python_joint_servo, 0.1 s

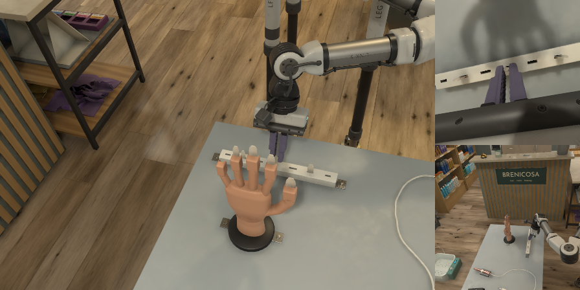R joints -69 86 98 136 117 81 110, 647 6 51, 34 1 -94, 1 -100 0, 8. Torso joints 632. Camera 1217 162 780, -58 -31 -75, -36 93 -11
arm.servo_j([-1.208, 1.495, 1.706, 2.376, 2.050, 1.407, 1.924])
arm.gripper.move(0.008)
torso.move(0.632)

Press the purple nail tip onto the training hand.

arm.servo_j([-1.199, 1.541, 1.618, 2.377, 1.953, 1.435, 1.929])
arm.gripper.move(0.000)
